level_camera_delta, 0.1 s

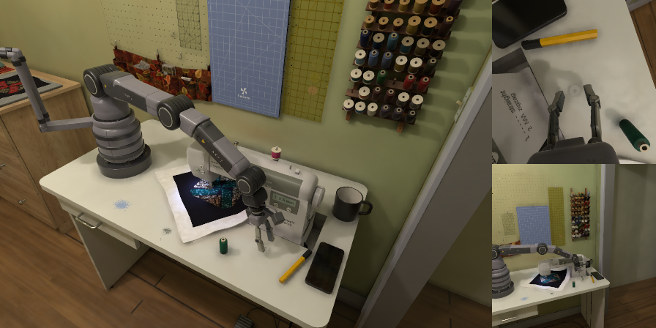R 70 651 531, 24 95 -18, -61 0 -79, 35. Camera 690, 1 58 81, 100 -2 0

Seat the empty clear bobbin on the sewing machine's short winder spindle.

R501506499
